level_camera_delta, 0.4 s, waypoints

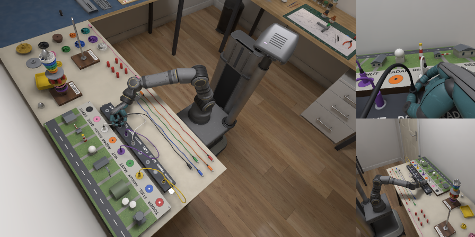R -158 949 539, 21 63 -75, -95 -4 -30, 1, tips 17 29 91, 16 49 91, 6 38 53. Base. Camera 987, 11 84 53, 99 -13 0

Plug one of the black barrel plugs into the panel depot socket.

R502508498500500499499t501523483i505479483m500500500 B500500500
